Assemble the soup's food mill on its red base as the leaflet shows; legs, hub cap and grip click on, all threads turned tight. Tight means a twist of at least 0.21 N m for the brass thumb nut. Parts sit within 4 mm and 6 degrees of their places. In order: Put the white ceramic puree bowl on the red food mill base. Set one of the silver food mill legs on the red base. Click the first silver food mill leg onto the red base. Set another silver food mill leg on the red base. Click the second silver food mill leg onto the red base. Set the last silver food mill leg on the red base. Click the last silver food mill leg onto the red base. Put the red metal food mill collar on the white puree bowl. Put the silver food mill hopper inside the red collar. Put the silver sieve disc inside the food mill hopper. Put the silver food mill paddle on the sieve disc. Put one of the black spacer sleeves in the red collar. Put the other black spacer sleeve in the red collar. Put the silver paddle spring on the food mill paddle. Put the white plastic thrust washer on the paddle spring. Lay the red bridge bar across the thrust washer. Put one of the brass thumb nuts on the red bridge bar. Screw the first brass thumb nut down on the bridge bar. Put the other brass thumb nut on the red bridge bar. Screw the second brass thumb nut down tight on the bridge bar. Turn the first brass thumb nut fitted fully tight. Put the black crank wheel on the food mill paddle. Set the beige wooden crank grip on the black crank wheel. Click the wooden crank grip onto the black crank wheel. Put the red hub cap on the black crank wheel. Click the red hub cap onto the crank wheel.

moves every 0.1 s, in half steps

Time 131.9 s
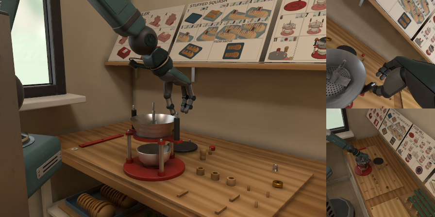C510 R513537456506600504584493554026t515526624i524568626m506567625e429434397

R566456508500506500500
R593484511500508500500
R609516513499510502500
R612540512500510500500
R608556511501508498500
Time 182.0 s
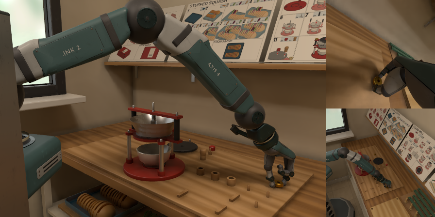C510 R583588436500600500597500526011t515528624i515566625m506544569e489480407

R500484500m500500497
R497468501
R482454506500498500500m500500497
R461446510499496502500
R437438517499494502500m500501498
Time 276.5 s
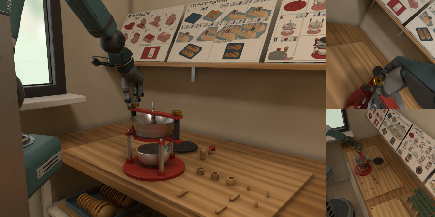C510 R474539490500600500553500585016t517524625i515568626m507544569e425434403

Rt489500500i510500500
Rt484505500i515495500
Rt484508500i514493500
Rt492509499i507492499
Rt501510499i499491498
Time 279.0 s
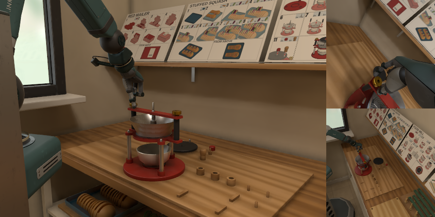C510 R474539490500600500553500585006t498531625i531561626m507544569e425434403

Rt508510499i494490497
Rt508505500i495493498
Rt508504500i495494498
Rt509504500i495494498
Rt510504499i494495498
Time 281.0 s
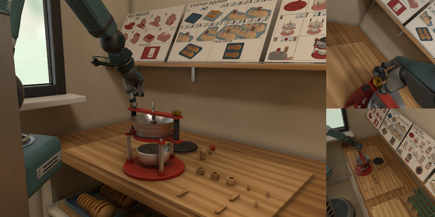C510 R474539490500600500553500585004t499533624i530560625m507544569e425434403

Rt508506500i495492498
Rt508505500i495493498
Rt508504500i494494498
Rt509504499i494495498
Rt511505498i494495497
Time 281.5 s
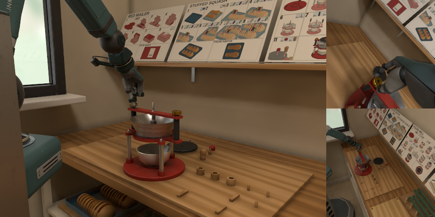C510 R474539490500600500553500585006t503532625i526561626m507544569e425434403

Rt512506498i493494497
Rt512507498i493493497
Rt512508498i494492498
hold
Rt506500500i498500500
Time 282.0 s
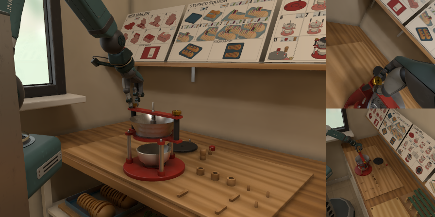C510 R474539490500600500553500585012t512528625i516565626m507544569e425434403

Rt504497500i499503500
Rt503496500i499504500
Rt498497500i501503500
Rt490499500i508501500
Rt484504500i514496500
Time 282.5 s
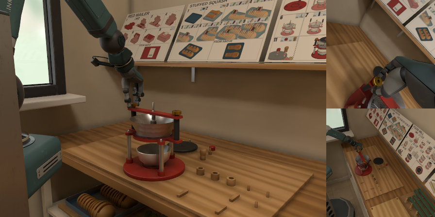C510 R474539490500600500553500585018t513523625i517569626m507544569e425434403

Rt484508499i515493499
Rt491509499i509492499
Rt500509500i501491499
Rt506510500i495490499
Rt508509499i494490498
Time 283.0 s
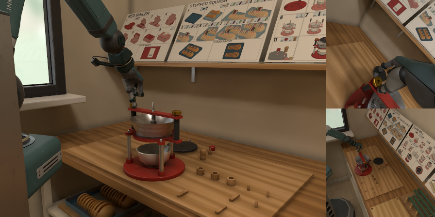C510 R474539490500600500553500585002t500534625i530559626m507544569e425434403

Rt508505500i495494498
R500502500
Rt509504499i494495497
Rt510504499i493495498
Rt512504498i493495497
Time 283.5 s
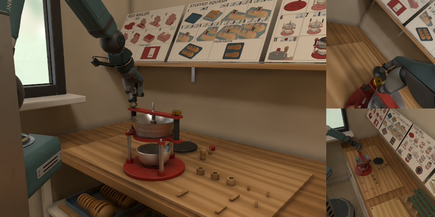C510 R474539490500600500553500585006t504532625i525561626m507544569e425434403

Rt512506498i493494498
Rt512507498i494493498
Rt510509498
Ri498491498
Rt504498500i498502500
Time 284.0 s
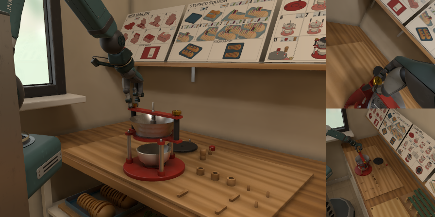C510 R474539490500600500553500585012t514528625i516565626m507544569e425434403

Rt503495500i499505500
Rt501496499
Rt493498499i505502499
Rt486502500i512498500
Rt483506500i515494500
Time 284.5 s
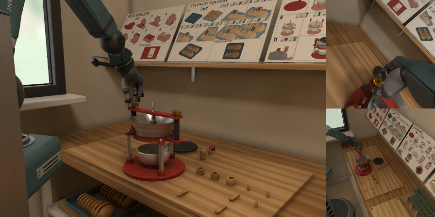C510 R474540490500600500553500585017t510524624i520568626m507544569e425434403

Rt488508500i512492500
Rt496509500i504492499
Rt504510499i497491498
Rt507510499i494490497
Rt508506500i495493498
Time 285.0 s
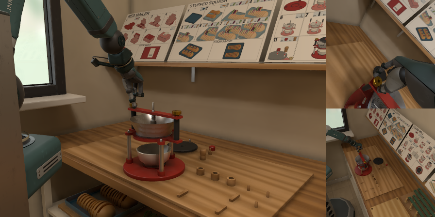C510 R474540490500600500553500585003t500534624i530559625m507544569e425434403

Rt508505500
Rt509504500i495494498
Rt510504499i494494498
Rt512504499i493494498
Rt512506498i492494497
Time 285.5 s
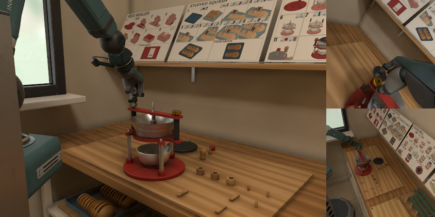C510 R474539490500600500553500585008t505530625i525562626m507544569e425434403

Rt512507498i493493497
Rt510508497i494492497
Rt509509498i497491498
Rt504499500i498501500
Rt503496500i499504500
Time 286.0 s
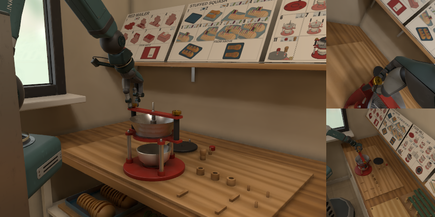C510 R474540490500600500553500585012t515527625i515565626m507544569e425434403

Ri499505500
Rt497497500i503503500
Rt489500500i510500500
Rt483505500i515495500
Rt484508500i514492500
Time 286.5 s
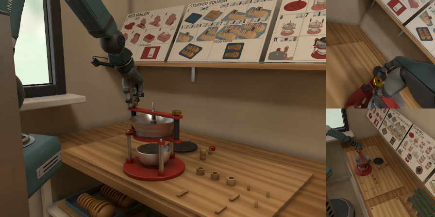C510 R474539490500600500553500585016t507525625i524568626m507544569e425434403

Rt492509499i507492499
Rt501510499i499491498
Rt507510499i494490498
Rt509506500
hold
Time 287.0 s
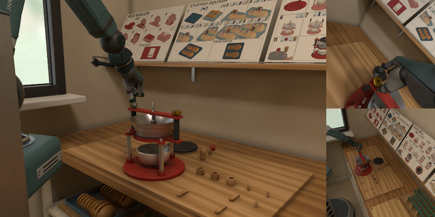C510 R474539490500600500553500585002t501534624i529559626m507544569e425434403

Rt508504500i495494498
Rt509504499i494495497
Rt511504498i494495497
Rt512505498i493495497
Rt512506498i493494498
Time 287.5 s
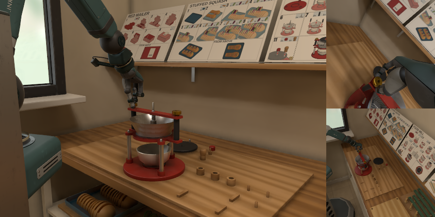C510 R474540490500600500553500585009t506530624i523563626m507544569e425434403

Rt511508498i493493498
Rt510509498
Rt506500500i497500500
Rt504498500i499502500
Rt503496500i499504500
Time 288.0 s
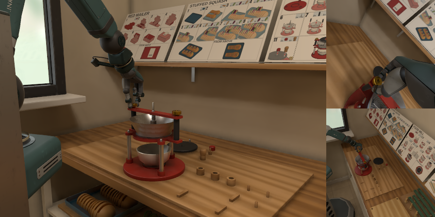C510 R474540490500600500553500585014t515526625i515566626m507544569e425434403

R500500500t500497500i501503500
Rt493499500i507501500
Rt485503500i513497500
Rt483507500i515493500
Rt489508499i510492499
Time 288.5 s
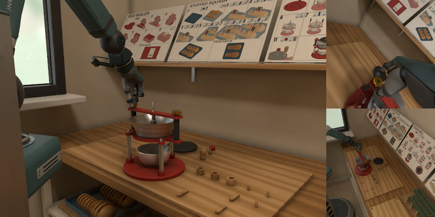C510 R474540490500600500553500585014t503526625i527566626m507544569e425434403

Rt498509499i503492499
Rt505510499i496491498
Rt508510499i494490498
Rt508505500i495493498
Rt508504500i495494498
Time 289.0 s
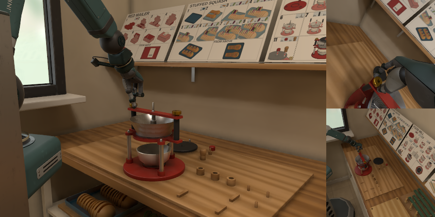C510 R474540490500600500553500585002t501535624i529559626m507544569e425434403

Rt509504500i495495498
Rt510504499i494495498
Rt511505498i493495497
Rt512506498i493494497
Rt511507498i493493497
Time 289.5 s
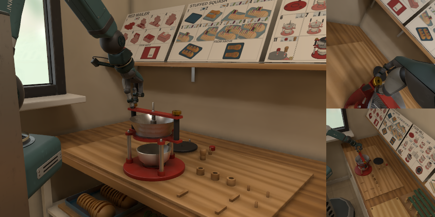C510 R474540490500600500553500585009t507530625i522563626m507544569e425434403

Rt510508498i495492498
hold
Rt504499500i498501500
Rt503496500i499504500
Rt501495500i499505500
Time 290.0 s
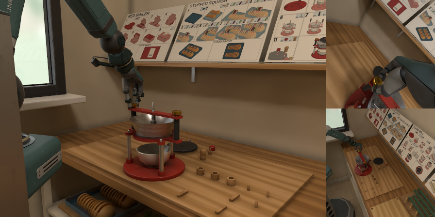C510 R474540490500600500553500585014t516526625i515566626m507544569e425434403

Rt495497500i504503500
Rt487501500i511499500
Rt483506500i515494500
Rt486508499i514492499
Rt495509499i506492499
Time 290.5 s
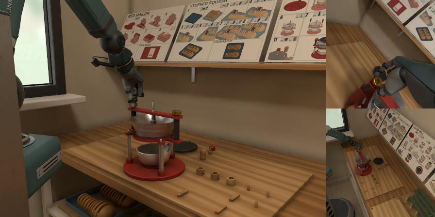C510 R474540490500600500553500585012t500528625i530564626m507544569e425434403

Rt503510499i498491498
Rt507510499i494490498
Rt508506500
Rt508505500i495493498
Rt509505500i495494498
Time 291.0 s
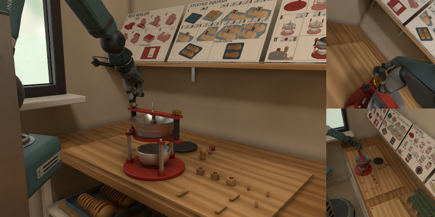C510 R474539490500600500553500585003t502533625i529559626m507544569e425434403

Rt509505499i493494498
Rt511505499i493495498
Rt512505498i493494497
Rt512507498i493493497
Rt512508497i494492497
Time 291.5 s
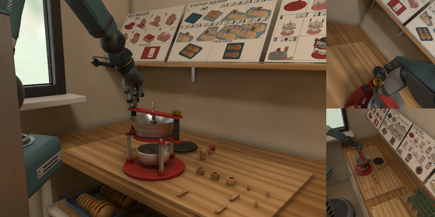C510 R474540490500600500553500585011t511528625i519564626m507544569e425434403

hold
Rt505500500i498500500
Rt503497500i499503500
Rt502496500i499505500
R500500500t498497500i501503500
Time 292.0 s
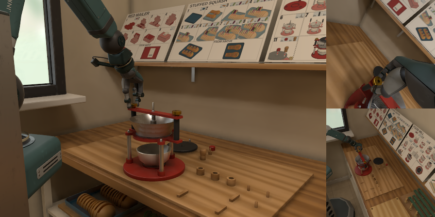C510 R474540490500600500553500585017t517524625i515568626m507544569e425434403

Rt490499500i508501500
Rt484504500i514496500
Rt484507500i515493500
Rt491509500i509492500
Rt500509500i501491499
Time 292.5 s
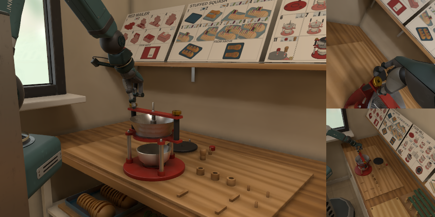C510 R474540490500600500553500585008t498530625i532562626m507544569e425434403

Rt506511499i495490498
Rt508510499i494490498
Rt507505499i495494498
Rt508504500i495494498
Rt509504499i494495497
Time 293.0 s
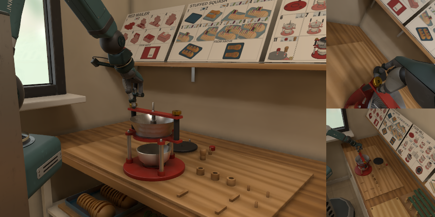C510 R474540490500600500553499585003t502533625i528559626m507544569e425434403

Rt510504499i494495498
Rt511505498i493495497
Rt512506498i493494497
Rt512508498i494493498
Rt510509498i495492498
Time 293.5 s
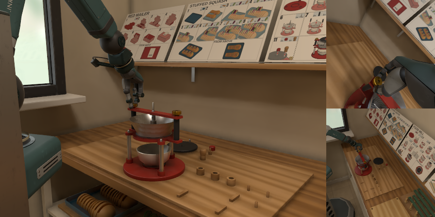C510 R474540490500600500553500585011t511528625i518564626m507544569e425434403

Rt508510497i498491498
Rt504499500i498502500
Rt503496500i500505500
Rt501496500
Rt494498499i506502499
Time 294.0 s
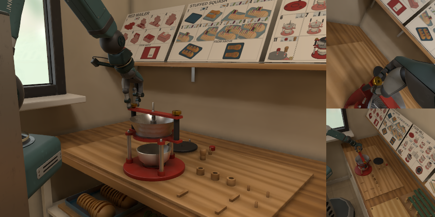C510 R474540490500600500553500585018t516524625i515569626m507544569e425434403

Rt486502500i512498500
Rt483507500i515494500
Rt487508500i511492500
Rt496509499i504491499
Rt504510499i497490498
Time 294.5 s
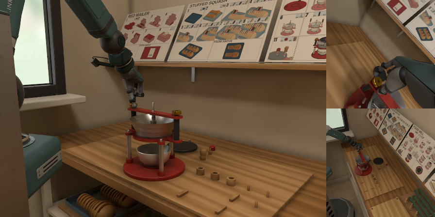C510 R474540490500600500553500585005t499532625i531560625m507544569e425434403

Rt508510499i494490498
Rt508505500i495493498
Rt508504500i495494498
Rt509504500i495495498
Rt510505499i494495498
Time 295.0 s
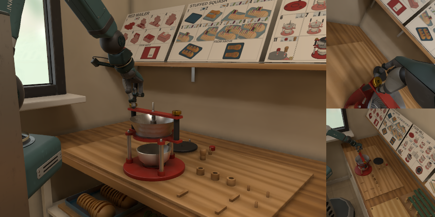C510 R474540490500600500553499585005t503532625i527560626m507544569e425434403

Rt510505498i493495497
Rt511506498i493494497
Rt511507498i493493498
Rt511508498i495492498
hold
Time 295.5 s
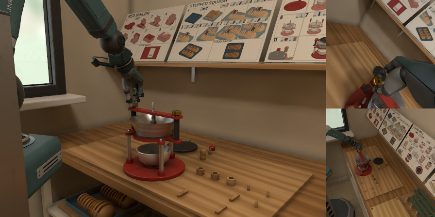C510 R474540490500600500553500585011t513528625i517564626m507544569e425434403

Rt505499500i497501500
Rt504496500i498504500
R500500500t503496500i498505500
Rt497497499i503503499
Rt489500500i510500500
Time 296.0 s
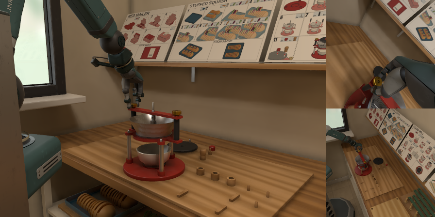C510 R474540490500600500553500585018t514523625i516569626m507544569e425434403

Rt484505500i515495500
Rt485508500i514493500
Rt492509499i507492499
Rt501510500i499491499
Rt507510499i495490498
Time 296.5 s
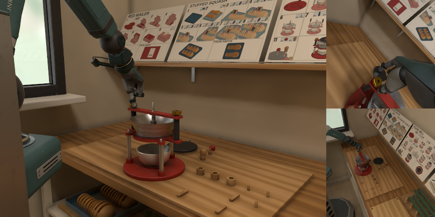C510 R474540490500600500553500585004t499533625i531560625m507544569e425434403

Rt509506500i495492498
hold
Rt508504499i495494498
Rt509504499i494495498
Rt511504499i493495498
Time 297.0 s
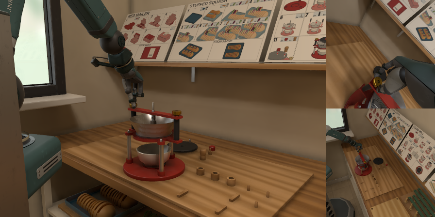C510 R474540490500600500553500585004t502533624i527559626m507544569e425434403

Rt513505499i493495498
Rt514506498i493495497
Rt513507498i493494497
Rt512508498
Rt508508498i498492498
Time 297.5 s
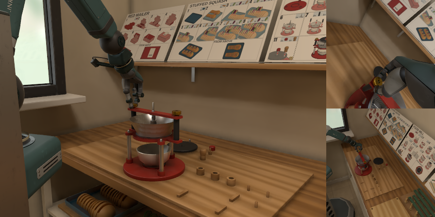C510 R474540490500600500553500585011t510528624i517564626m507544569e425434404

Rt507505499i499496499
Rt507499500i499502500
Rt506495500i498505500
hold
hold
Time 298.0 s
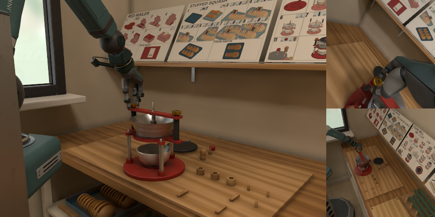C510 R474540490500600500553500585019t517523624i514569626m507544569e425434403

Rt499499500i500501500
Ri501501500
Rt500501500i500501500
Rt499501500i500501500m500499503
Rm500499504
Rt499500500
Rt499497500i500503500m499500502
Rt500497500m499500502
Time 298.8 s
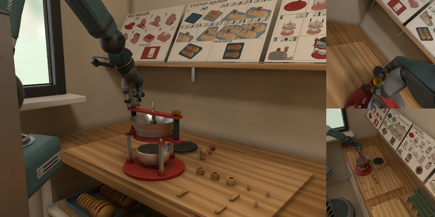C510 R474540490500600500553500585019t515523624i515571626m507543573e425434403

Rt500497500
Rm500500501
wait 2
R500494500
R500482500
R500482500
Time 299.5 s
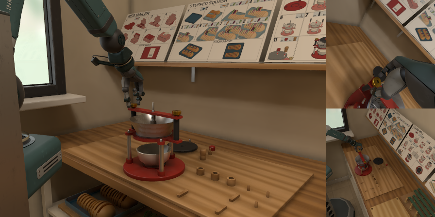C510 R474539490500600500553500585023t515520624i515573626m506543574e424434403

hold
R500498500
hold
hold
Rt500498500i500502500m500500501
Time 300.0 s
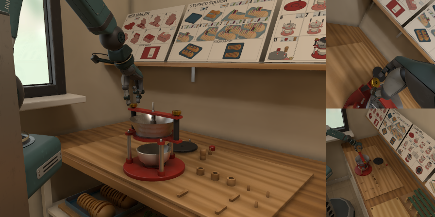C510 R474537490500600500553500585023t515520624i515573626m506543574e424434402

Rt500491501i501511501m499501512
Rt500480502i502521501m498516537
Rt500473499i505526499m498547547
Rt500477497i504519498m499559536
Ri507512497m502541514
